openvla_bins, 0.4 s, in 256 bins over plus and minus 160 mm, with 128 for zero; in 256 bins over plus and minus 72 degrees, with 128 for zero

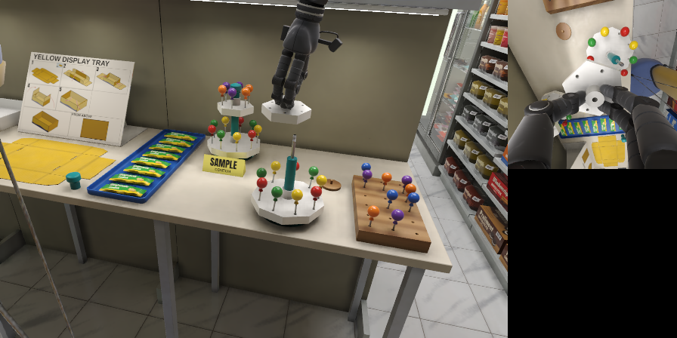R 83 -175 809, -19 83 52, -43 41 -81, 18, tips 0 -20 175, 15 21 178, -15 20 177. Base. Camera 464, 5 -88 -46

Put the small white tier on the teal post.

132 136 113 126 129 129 5 128 128 128 128 128 128 128 128 128 128 128 128
